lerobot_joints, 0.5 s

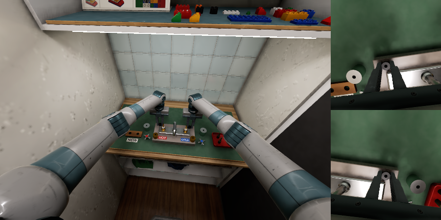R joints 58 7 -61 43 51 -82 31, 748 -118 65, 0 0 -100, -1 -100 0, 24. L joints 59 5 -63 40 53 -80 30, 750 106 66, 0 0 -100, -1 -100 0, 24. Torso joints 932. Base. Camera 140 8 820, 71 7 -70, 9 -100 0
{"right_j1.pos": 58.2, "right_j2.pos": 6.9, "right_j3.pos": -60.7, "right_j4.pos": 42.7, "right_j5.pos": 51.1, "right_j6.pos": -81.7, "right_j7.pos": 31.0, "right_grip.pos": 19, "left_j1.pos": 59.5, "left_j2.pos": 5.4, "left_j3.pos": -63.0, "left_j4.pos": 40.2, "left_j5.pos": 53.0, "left_j6.pos": -80.4, "left_j7.pos": 29.8, "left_grip.pos": 19, "t1.pos": 932.1, "forward.pos": 0.0, "left.pos": 0.0, "turn_left.pos": 0.0}

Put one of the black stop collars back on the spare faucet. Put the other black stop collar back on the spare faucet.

{"right_j1.pos": 59.3, "right_j2.pos": 12.6, "right_j3.pos": -59.6, "right_j4.pos": 64.6, "right_j5.pos": 53.1, "right_j6.pos": -95.1, "right_j7.pos": 42.7, "right_grip.pos": 0, "left_j1.pos": 61.2, "left_j2.pos": 12.2, "left_j3.pos": -63.3, "left_j4.pos": 63.4, "left_j5.pos": 56.0, "left_j6.pos": -93.1, "left_j7.pos": 42.8, "left_grip.pos": 0, "t1.pos": 932.4, "forward.pos": 0.0, "left.pos": 0.1, "turn_left.pos": 0.0}
